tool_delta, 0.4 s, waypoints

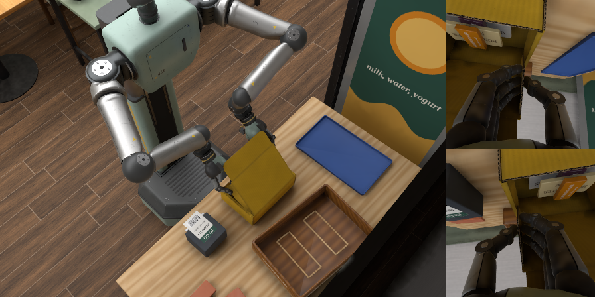R -45 1502 728, 53 68 -51, 73 -5 68, 1, tips 0 -11 145, 23 7 147, 0 7 147, -23 7 146. L 111 1497 889, 53 67 -52, 67 6 74, 0, tips 0 10 145, 23 -5 145, 0 -4 146, -23 -4 146. Base. Camera 1646, -4 85 52, 100 5 0

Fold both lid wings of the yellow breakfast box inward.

R501500502500501500510t500494499i500507500m500507500r500507500 L501501502500501500500t500480490i500510494m500510495r500508497 B500500500
